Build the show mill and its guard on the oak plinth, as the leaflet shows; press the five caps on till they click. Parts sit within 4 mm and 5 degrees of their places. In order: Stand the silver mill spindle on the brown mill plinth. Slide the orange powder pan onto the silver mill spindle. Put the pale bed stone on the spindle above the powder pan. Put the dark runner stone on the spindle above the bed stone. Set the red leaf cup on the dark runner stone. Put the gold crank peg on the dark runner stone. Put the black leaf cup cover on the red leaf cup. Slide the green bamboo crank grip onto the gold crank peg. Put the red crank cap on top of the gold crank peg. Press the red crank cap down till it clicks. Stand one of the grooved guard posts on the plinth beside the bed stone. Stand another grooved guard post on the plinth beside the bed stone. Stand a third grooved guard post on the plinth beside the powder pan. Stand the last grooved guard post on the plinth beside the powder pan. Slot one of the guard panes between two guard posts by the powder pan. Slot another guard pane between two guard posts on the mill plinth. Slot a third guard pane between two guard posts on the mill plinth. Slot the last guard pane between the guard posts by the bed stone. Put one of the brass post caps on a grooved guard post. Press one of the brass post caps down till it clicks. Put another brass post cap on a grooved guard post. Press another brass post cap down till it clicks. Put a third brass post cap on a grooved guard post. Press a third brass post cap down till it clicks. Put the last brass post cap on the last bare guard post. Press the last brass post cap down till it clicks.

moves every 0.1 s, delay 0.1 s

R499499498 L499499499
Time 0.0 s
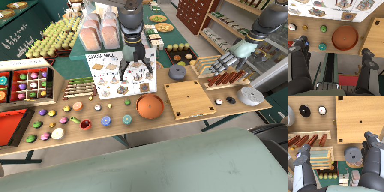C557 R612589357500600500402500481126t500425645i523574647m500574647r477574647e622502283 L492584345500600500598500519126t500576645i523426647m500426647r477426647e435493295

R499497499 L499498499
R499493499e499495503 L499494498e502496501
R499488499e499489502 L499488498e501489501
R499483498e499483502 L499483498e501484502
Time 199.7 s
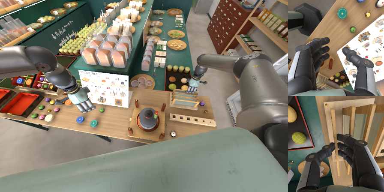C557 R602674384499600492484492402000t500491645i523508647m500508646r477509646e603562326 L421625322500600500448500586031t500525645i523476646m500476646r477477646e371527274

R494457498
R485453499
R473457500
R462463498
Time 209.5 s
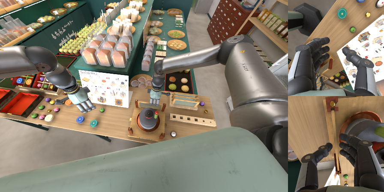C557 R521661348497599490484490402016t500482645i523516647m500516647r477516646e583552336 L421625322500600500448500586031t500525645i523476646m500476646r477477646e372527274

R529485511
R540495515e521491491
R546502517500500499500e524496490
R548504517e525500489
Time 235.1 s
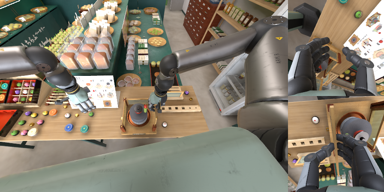C557 R518636324492600499400492498000t500490644i523507646m500507646r477507646e592538332 L421625322500600500448500586031t500525645i523476646m500476646r477477646e372527274

hold
hold
R503504500503500503500
R504508500506500505500
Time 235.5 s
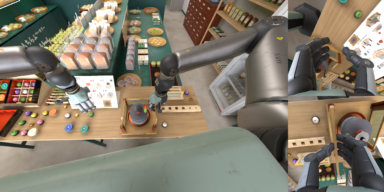C557 R519637325491600500400491497000t500490644i523507646m500507646r477507646e592538331 L421625322500600500448500586031t500525645i523476646m500476646r477477646e372527274

R504509499
R502507499502500502500
R501504500
hold
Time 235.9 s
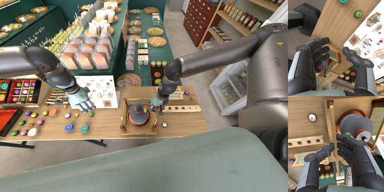C557 R520641325487599505401487497000t500490644i523507646m500507646r477507646e596541330 L421625322500600500448500586031t500525645i523476646m500476646r477477646e371527274

hold
hold
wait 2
R500500499
R499501499
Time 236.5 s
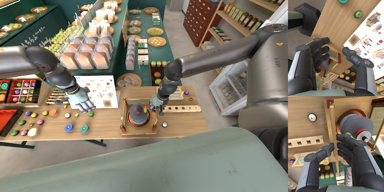C557 R520641325487599505401487497000t500490644i523507646m500507646r477507646e597542330 L421625322500600500448500586031t500525645i523476646m500476646r477477646e371527274

R500503498501501500500
R500504498
R500503497
R500501496
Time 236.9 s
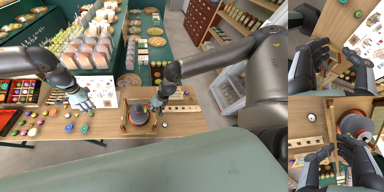C557 R520642325487599506401487498000t500490644i523507646m500507646r477507646e596543330 L421625322500600500448500586031t500525645i523476646m500476646r477477646e372527274

R498500497t500526485i500484492
R495500498
R496500498
R499499496500499500500
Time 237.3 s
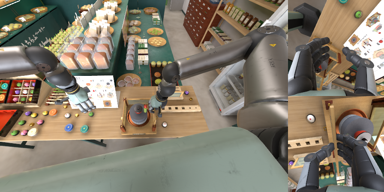C557 R518643324487599506401487498000t500490644i523507646m500507646r477507646e594543331 L421625322500600500448500586031t500525645i523476646m500476646r477477646e371527274

R502498494
R503499494500499500500
R503501497499499500500
R502503500497500500500
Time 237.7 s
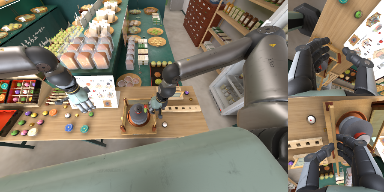C557 R519643322487599505401487496000t500490644i523507646m500507646r477507646e594543331 L421625322500600500448500586031t500525645i523476646m500476646r477477646e372527274

R502503502497501500500
R502503502498502500500
R503504502499502500500e500499500
R502504501500502500500
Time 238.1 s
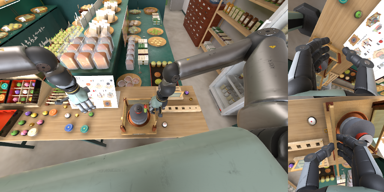C557 R519645323487599502401487499000t500489644i523507646m500507646r477507646e596545331 L421626322500600500448500586031t500525645i523476646m500476646r477477646e372528274

R501504501500501500500
R500505500
R499504501500499500500
R499504500500498500500
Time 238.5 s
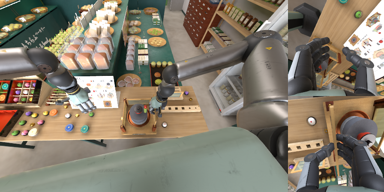C557 R519648324487599501401487500000t500489644i523507646m500507646r477507646e595546331 L421626322500600500448500586031t500525645i523476646m500476646r477477646e372528274

R499503500
hold
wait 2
R501499499
R501500499
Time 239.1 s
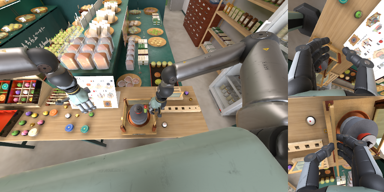C557 R519649325487599501401487498000t500489644i523507646m500507646r477507646e595547331 L421626322500600500448500586031t500525645i523476646m500476646r477477646e372528274

R501505499
R501511499499500500500
R501516499
R500520499
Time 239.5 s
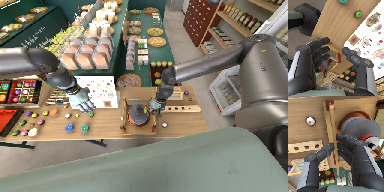C557 R519653325487599500401487498000t500489644i523507646m500507646r477507646e595549332 L421626322500600500448500586031t500525645i523476646m500476646r477477646e372528274

R500523499
R501523499
R501522499
R500520499
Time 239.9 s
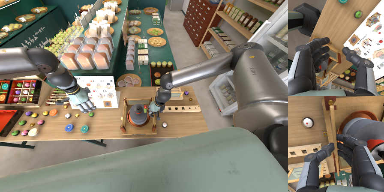C557 R519663325487599500401487498000t500489644i523507646m500507646r477507646e593556332 L421626322500600500448500586031t500525645i523476646m500476646r477477646e372528274

R500515499
R501509499e497504501
R501504498
hold
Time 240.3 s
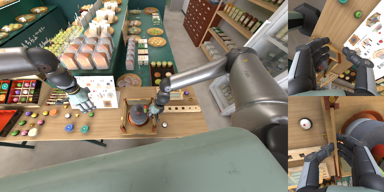C557 R519669325487599500401487498000t500490644i523507646m500507646r477507646e592560332 L421626322500600500448500586031t500525645i523476646m500476646r477477646e372528274

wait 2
Rt500521489i500487494m500487494r500486493
Rt500508497i500495498m500495498r500495498
Rt500499500i500501500m500501500r500501500
hold
Ri500501500m500501500r500501500
Rt500500499
Rt500498500i500502500m500502500r500502500
Rt500494500i500507500m500507500r500507500
Rt500493501i500507500m500508500r500507500
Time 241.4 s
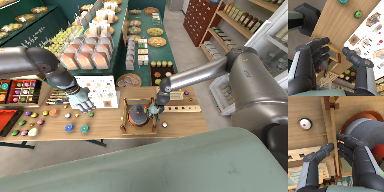C557 R519669325487599500401487498005t500487644i523509647m500509647r477509647e592560332 L421626322500600500448500586031t500525645i523476646m500476646r477477646e372528274

Rm500506500
R500498499t500498501
R500488499t500501500i500501500r500501500
R501476500500499500500
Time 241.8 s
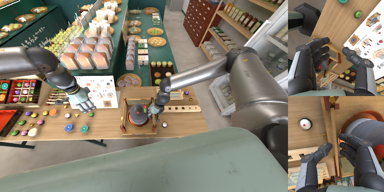C557 R519669325487599500401487498017t500481645i523516647m500516647r477516647e592560332 L421626322500600500448500586031t500525645i523476646m500476646r477477646e372528274

R507474505501495500500t500501500
R515479510501491499500
R525489519501484499500
R533500527501477498500e520490490
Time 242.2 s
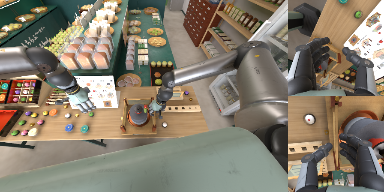C557 R522659327487599500401487491017t500482645i523516647m500516647r477516647e596553331 L421626322500600500448500586031t500525645i523476646m500476646r477477646e372528274

R537506533501473498500e516492491
R536506538502470498500e509492494
R533505540502469498500e507497496
R532504540501468498500e504503498
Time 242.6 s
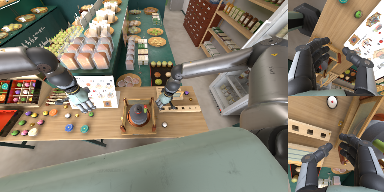C557 R537661342490600498412490453017t500482645i523516647m500516647r477516647e604549326 L421626322500600500448500586031t500525645i523476646m500476646r477477646e371528274

R533505540501468498500
R533506540501468498500
R533506539500468498500
R533506539500469499500e489506507
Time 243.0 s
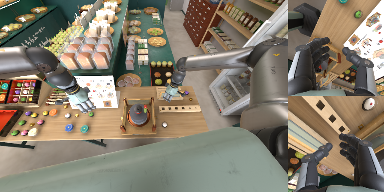C557 R552663360495600495443493418017t500482645i523516647m500516647r477516647e604549326 L421626322500600500448500586031t500525645i523476646m500476646r477477646e371528274

R529506535500472499500e488510507 Le501502502
R525506529500475499500e486511507
R520504524500479500500e486508508
R517503519500484500500e488510507
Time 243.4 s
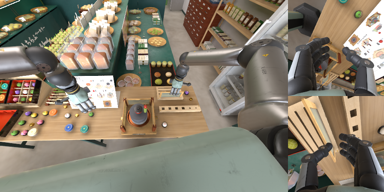C557 R565666375498600493482493402017t500482645i523516647m500516647r477516647e600552329 L421626322500600500448500586031t500525645i523476646m500476646r477477646e371528274

R512502514500488499500e488509504
R508501509500492499500e490508504
R503500504500496500500e493504502
hold
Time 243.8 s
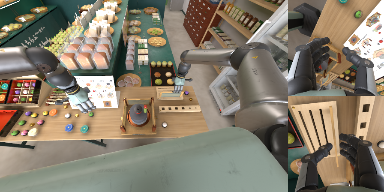C557 R570667383500600492501492400017t500482645i523516647m500516647r477516647e596555330 L421626322500600500448500586031t500525645i523476646m500476646r477477646e371528274

hold
hold
hold
hold
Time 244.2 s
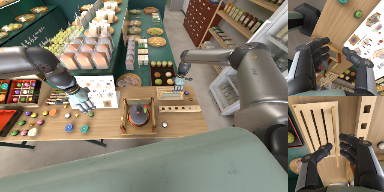C557 R571667383500600492502492400017t500482645i523516647m500516647r477516647e596555331 L421626322500600500448500586031t500525645i523476646m500476646r477477646e371528274

R500500499
hold
hold
R500499498
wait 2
R502508497
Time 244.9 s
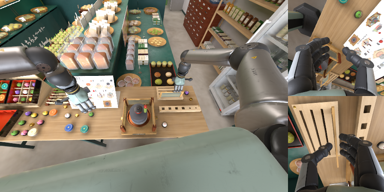C557 R571668383500600492502492400017t500482645i523516647m500516647r477516647e596555331 L421626322500600500448500586031t500525645i523476646m500476646r477477646e371528274

R503516496t500502500i500498500m500498500r500498500
R502518497t500505500i500495500m500495500r500495500
R501514499
R500509498t500505500i500495500m500495500r500495500
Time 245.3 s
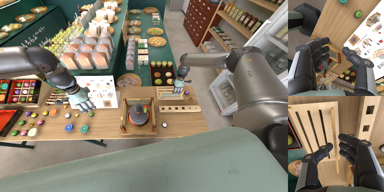C557 R571674382500600492502492400012t500484645i523514647m500514647r477514647e595559331 L421626322500600500448500586031t500525645i523476646m500476646r477477646e371528274

R500502498t500505500i500495500m500494500r500495500
Rt500505500i500495500m500494500r500495500
Rt500505500i500495500m500494500r500495500
Rt500502499i500499499m500499499r500499499
